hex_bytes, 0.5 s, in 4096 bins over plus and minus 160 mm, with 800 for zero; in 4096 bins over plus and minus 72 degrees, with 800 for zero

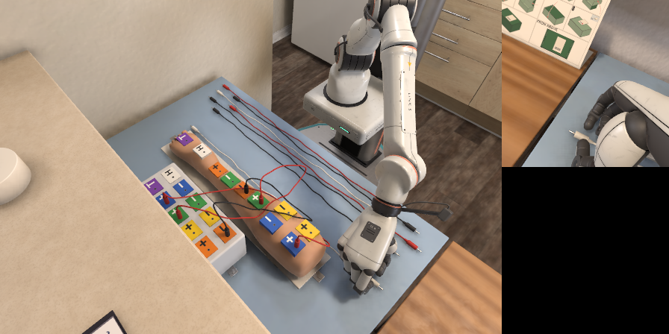R 278 849 299, 18 96 -19, -72 0 -69, 8, tips 25 46 154, 25 88 157, 9 62 105, -14 57 93, -30 55 84. Base. Camera 860, -3 79 62, 100 3 0

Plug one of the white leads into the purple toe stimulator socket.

7D97FD899800800800F14800800800800800800800800800800800800800800800800800800
